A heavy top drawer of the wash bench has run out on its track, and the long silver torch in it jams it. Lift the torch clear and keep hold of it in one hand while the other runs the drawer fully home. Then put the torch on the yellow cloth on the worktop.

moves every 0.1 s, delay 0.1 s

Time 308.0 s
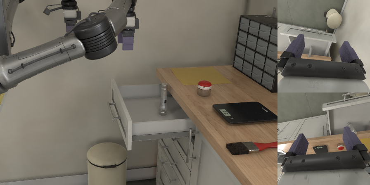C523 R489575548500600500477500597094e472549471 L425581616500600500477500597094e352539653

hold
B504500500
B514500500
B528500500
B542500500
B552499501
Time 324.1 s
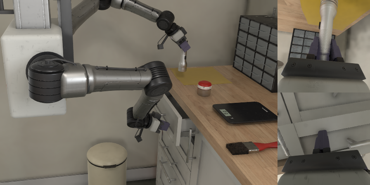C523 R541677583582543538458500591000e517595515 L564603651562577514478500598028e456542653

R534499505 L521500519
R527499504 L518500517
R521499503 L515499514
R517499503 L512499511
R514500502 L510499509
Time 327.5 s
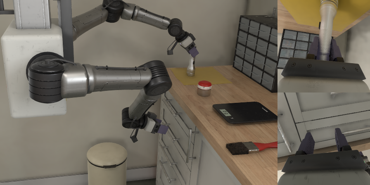C523 R533677581582542538458500591056e517594516 L576613663562577514478500598032e468556651

hold
hold
L500500500500500500540
L498498499500500500540
L494494499500500500536
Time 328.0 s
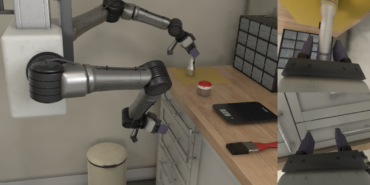C523 R533677580582542538458500591056e517594516 L576613663562577514478500598058e468556651

L487484498
L480473497
L474465495
L472462494500500500500
L474466495
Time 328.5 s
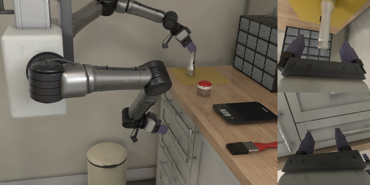C523 R533677581582542538458500591056e517594516 L567602661563577514478500598094e459548654

L479472496
L485480497
L491488498
L496494499
hold
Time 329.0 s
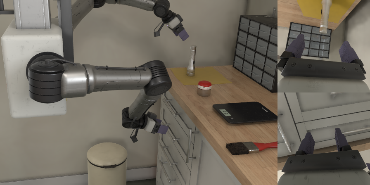C523 R533677581582542538458500591056e517594516 L557588659563577514478500598094e448540657

hold
hold
hold
hold
hold
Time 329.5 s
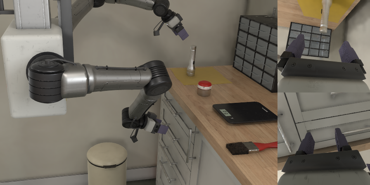C523 R533677580582542538458500591056e517594516 L557588659563577514478500598094e447540657

hold
hold
hold
hold
hold
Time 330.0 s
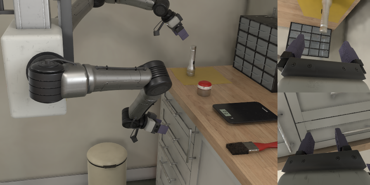C523 R533677580582542538458500591056e517594516 L557588659563577514478500598094e447540657

done
